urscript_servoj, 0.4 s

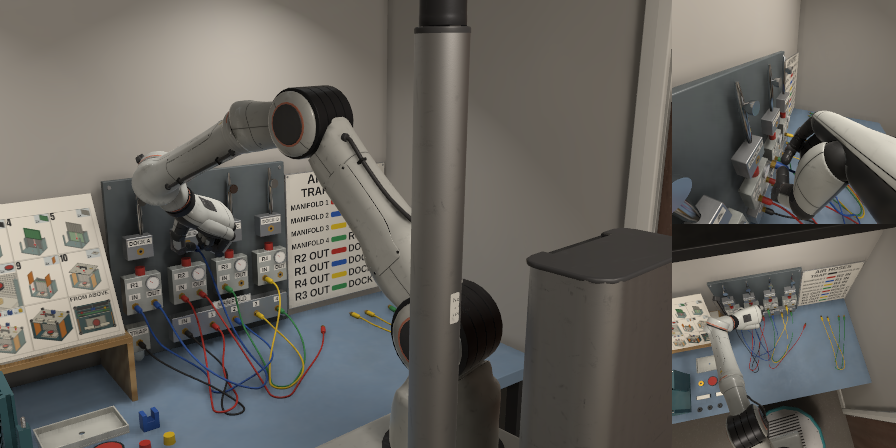R joints -10 36 77 145 -69 -19, 830 -33 255, 54 -4 -84, -8 -100 0, 0, tips 25 52 155, 26 78 157, 9 64 89, -14 62 79, -31 59 72. Torso joints 579. Base. Camera -507 652 689, 75 -61 -25, -63 -77 -1
servoj([-0.1778, 0.6289, 1.3521, 2.5375, -1.2128, -0.3320])
rq_move(255)
set_thumb([0.025, 0.052, 0.155])
set_index([0.026, 0.078, 0.157])
set_middle([0.009, 0.064, 0.089])
set_ring([-0.014, 0.062, 0.079])
set_little([-0.031, 0.059, 0.072])
set_torso([0.579])
set_base([0.000, 0.000, 0.0000])

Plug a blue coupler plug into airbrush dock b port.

servoj([-0.1716, 0.6692, 1.2819, 2.5746, -1.2389, -0.3720])
set_thumb([0.026, 0.057, 0.152])
set_index([0.027, 0.073, 0.155])
set_ring([-0.015, 0.061, 0.079])
